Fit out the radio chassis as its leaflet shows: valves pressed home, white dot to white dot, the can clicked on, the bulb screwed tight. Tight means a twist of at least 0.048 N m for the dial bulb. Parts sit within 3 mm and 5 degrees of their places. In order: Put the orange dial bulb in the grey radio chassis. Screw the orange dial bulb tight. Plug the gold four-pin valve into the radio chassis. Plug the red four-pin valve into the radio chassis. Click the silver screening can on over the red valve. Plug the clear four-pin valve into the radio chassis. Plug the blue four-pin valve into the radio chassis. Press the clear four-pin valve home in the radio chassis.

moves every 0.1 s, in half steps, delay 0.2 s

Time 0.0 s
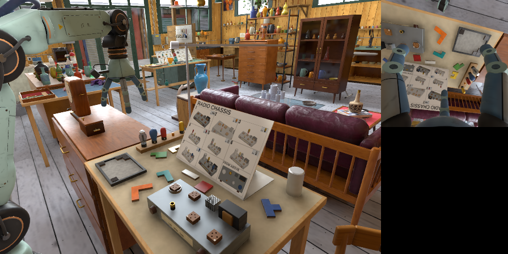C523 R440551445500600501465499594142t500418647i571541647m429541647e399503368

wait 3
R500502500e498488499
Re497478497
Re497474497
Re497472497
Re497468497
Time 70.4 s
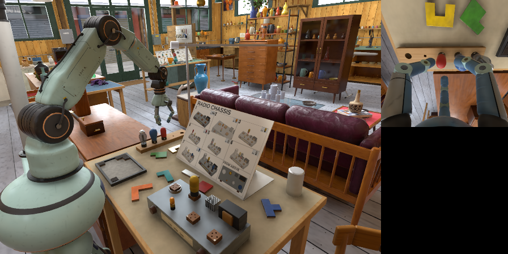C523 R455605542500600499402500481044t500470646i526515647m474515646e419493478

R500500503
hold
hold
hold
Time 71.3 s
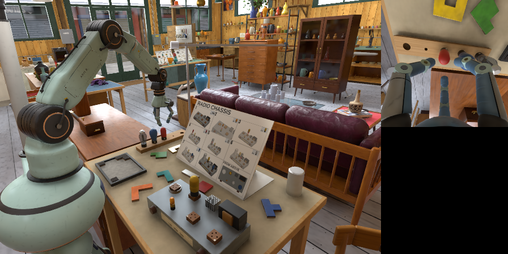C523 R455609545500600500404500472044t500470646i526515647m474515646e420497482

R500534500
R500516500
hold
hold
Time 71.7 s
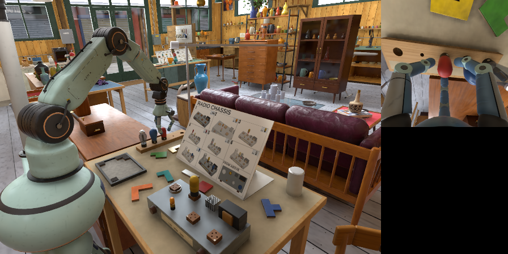C523 R455621546500600500404500472044t500470646i526515647m474515646e422503486

R500500500t500504501i495497500m503498501
hold
Rt500504500i495497500m504498500
Rt500506500i495497500m505497500
Rt500506500i495497500m505497500
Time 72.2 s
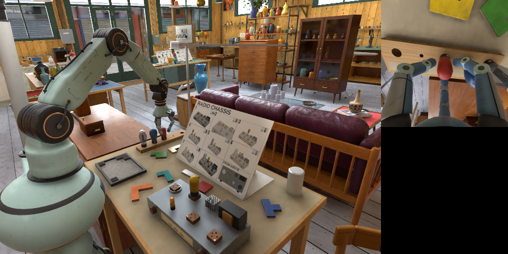C523 R455621545500600500404500472038t500473647i523513647m476514647e422503487

Rt500505500i495497500m505497500
Rt500501500i499499500m505497500
Rt500509496i488493494m512493494
Rt500519491i477486486m522487487
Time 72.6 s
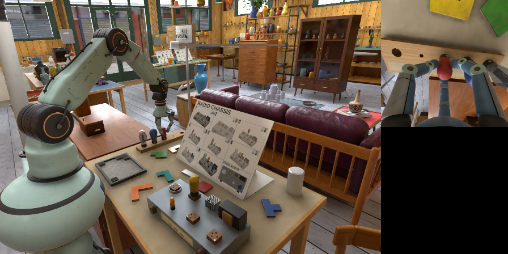C523 R455621545500600500404500472029t500478647i519511648m480511647e422503487

Rt500520490i475486484m523487485
Rt500518491i477487486m521488487
hold
R500498500
R500488500
R500476500
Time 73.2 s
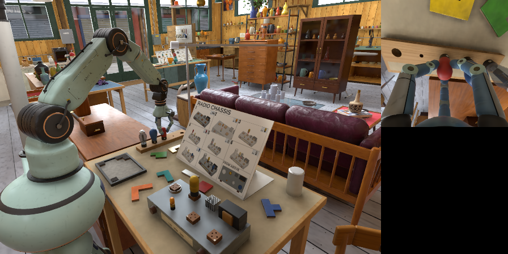C523 R455621545500600500404500472025t500480646i518510647m482510647e422503487

R500462500
R500452500
R500454500
R500466500
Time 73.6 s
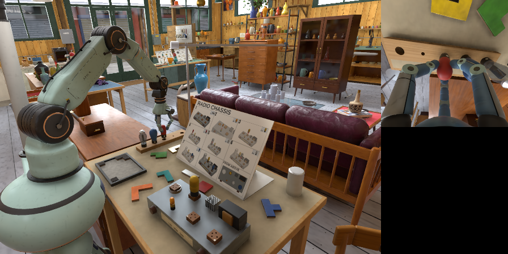C523 R455617545500600500404500472025t500480646i518510647m482510647e421501485

R500480500
hold
hold
hold
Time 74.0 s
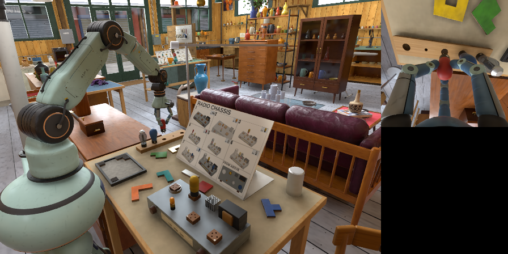C523 R455609545500600500404500472025t500480646i518510647m482510647e420497482

R503500487500514500500
R506498471500534500500
R511494447500562500500
R514494425500586500500t500518491i476486486m522487486
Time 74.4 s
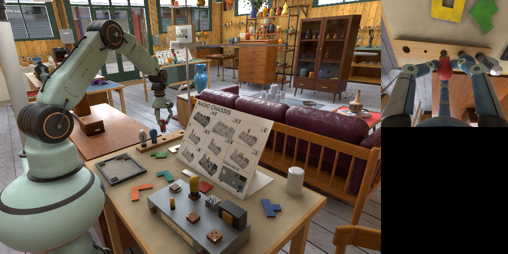C523 R455609544500600500402500479025t500480646i518510647m482510647e420497482

R516494416498600499500t500521489i474485483m525486484
R518494411497606500500t500523488i471483480m527484481
R518494408497608500500t500524487i470483479m528484480
R518492408498608499500
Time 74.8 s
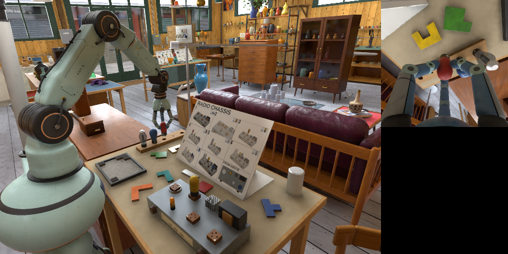C523 R459608528500600500410500543025t500480646i518510647m482510646e420490474

R518492408498610499500
R517494409497608500500
R517494409497608500500
R518494411498608499500
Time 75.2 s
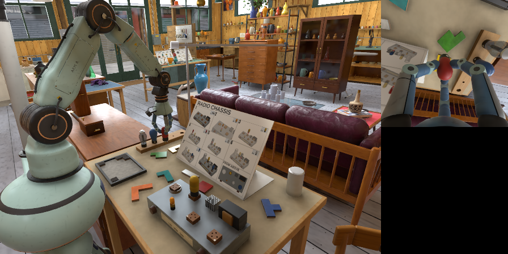C523 R463606508500600500470500595025t500480646i518510646m483510646e421483463

R520492409498610499500
R518492408498610499500
R517494409497608500500
R517494409497608500500
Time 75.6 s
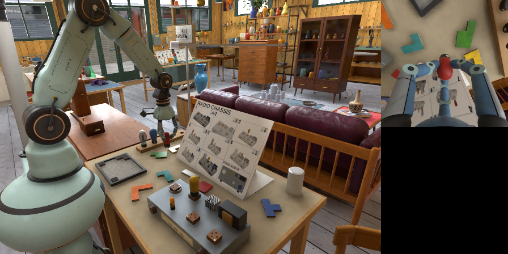C523 R467605488500600500549500587025t500480646i518510646m483510646e421478453

R518494411498608499500
R518494411497608497500
R518492411496606499500
R517492412497606500500
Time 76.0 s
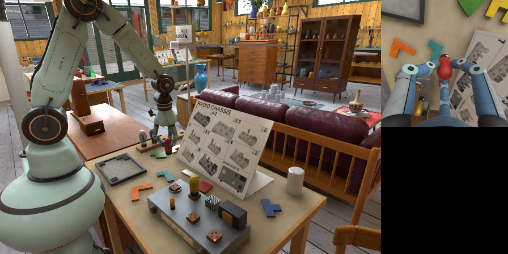C523 R471604468500600500597500524025t500480646i518510646m483510646e420475443

R518494411498610499500
R517494409497610497500
R518494411497606497500
R518494411498606499500
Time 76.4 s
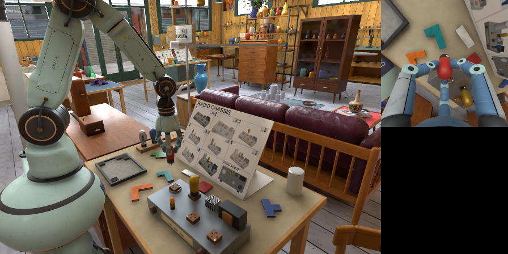C523 R475602448500600500584500446025t500480646i518510646m483510646e420473435

R519494413497604500500
R516494422497596500500
R512496439496574499500
R508498462497546497500
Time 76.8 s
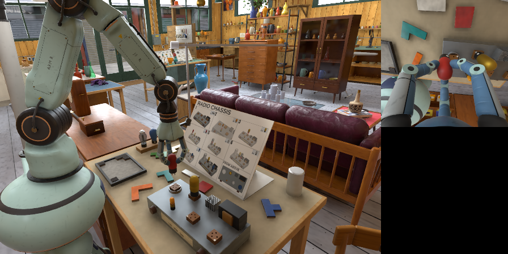C523 R479601429499600500521500402025t500480646i518510646m483510646e421473428

R504498483498522499500
Rt501521489i473484482m525485483
Rt501516492i478487487m520488488
Rt501517492
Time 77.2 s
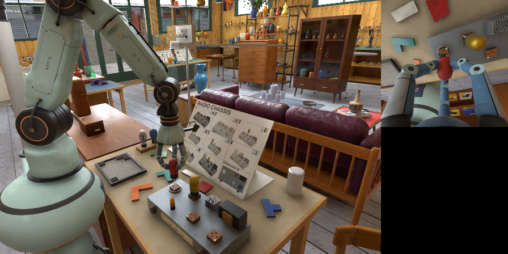C523 R480600421500600499490499400025t500480646i518510646m483510646e422473425

Rt501517492
Rt501517492
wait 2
R502516501
R500532503
R500532503
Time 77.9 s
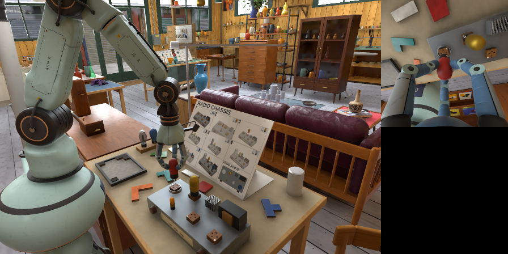C523 R480600421500600499491499400025t500480646i518510647m482510646e422473425

R499524502
R499518502
R500516500
R500510500
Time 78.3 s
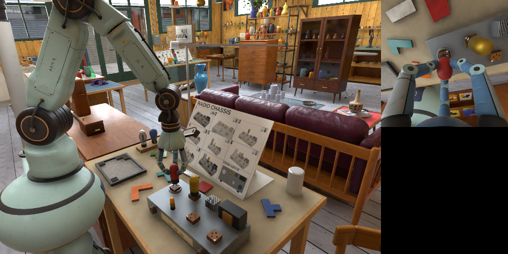C523 R480606422500600499491499400025t500480646i518510647m482510646e426475425

hold
Rt501519490i475485484m524487485
Rt501521489i473483482m526485483
R500502500t501517492i478486487m521488488
